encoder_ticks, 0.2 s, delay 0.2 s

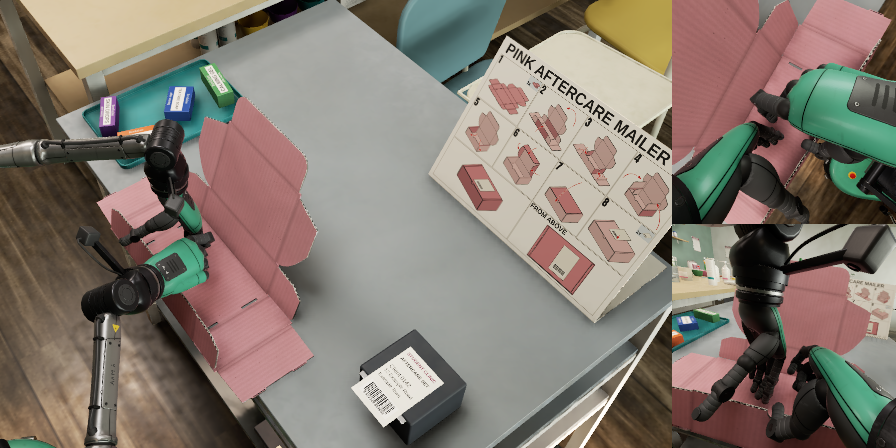R joints 46 34 -54 110 16 -55 78, 562 -5 881, 25 49 -83, 97 -10 24, 29, tips 18 17 107, 16 78 107, 6 44 74, -10 40 66, -22 39 60. L joints 79 8 -63 53 65 -101 18, 538 43 875, -65 21 -73, -67 30 68, 96, tips 15 12 123, 21 -104 125, 4 -105 126, -12 -107 121, -28 -104 102. Torso joints 228. Base. Camera 323 -758 1895, 38 50 -78, 80 -60 0
2575,2435,1433,3295,2227,1420,2932,29,18,17,107,16,78,107,6,44,74,-10,40,66,-22,39,60,2948,2136,1332,2652,2789,896,2258,96,15,12,123,21,-104,125,4,-105,126,-12,-107,121,-28,-104,102,228,0,0,2048

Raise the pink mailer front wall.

2540,2460,1429,3362,2167,1399,2967,30,14,16,107,16,78,107,6,44,74,-10,40,66,-21,39,60,2865,2255,1349,2871,2757,983,2319,96,15,12,123,21,-106,124,2,-130,119,-11,-126,113,-28,-104,102,227,0,0,2048
